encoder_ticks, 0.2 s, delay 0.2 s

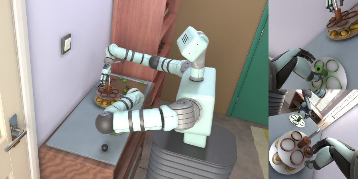R joints 63 52 -34 69 131 -102 -31, 579 -248 131, -1 1 -100, 11 99 1, 33, tips 12 17 104, 18 62 105, 3 63 105. L joints 80 38 -79 126 72 -111 147, 416 8 86, 1 -14 -99, -100 -4 0, 45, tips 13 -10 104, 18 -68 105, 3 -68 105. Torso joints 223. Base. Camera 94 1142 948, 18 -85 -50, -95 -27 12
2761,2640,1667,2830,3538,893,1699,33,12,17,104,18,62,105,3,63,105,2955,2476,1146,3481,2868,781,3716,45,13,-10,104,18,-68,105,3,-68,105,223,0,0,2048

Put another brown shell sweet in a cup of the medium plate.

2600,2784,1747,2946,3504,1017,1743,35,13,15,104,18,63,105,3,64,105,2955,2476,1146,3481,2868,781,3716,45,13,-10,104,18,-68,105,3,-67,105,223,0,0,2048
